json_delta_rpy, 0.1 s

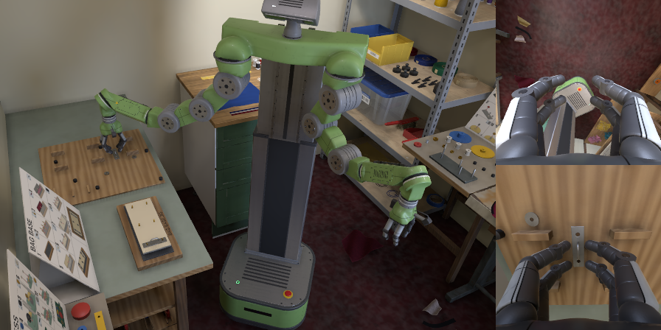R 42 -758 862, 0 0 -100, 65 -76 0, 20, tips 18 -18 146, 18 18 146, -18 18 146, -18 -18 147. L 325 470 946, 0 0 -100, 85 -52 0, 40, tips 18 28 147, 18 -28 146, -18 -28 146, -18 28 146. Base. Camera 1499 196 2031, -78 -17 -60, -25 97 4

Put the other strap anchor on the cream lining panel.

{"right": {"position": {"x": 0.3, "y": 0.1, "z": -5.0}}, "left": {"grip": 0.32}}
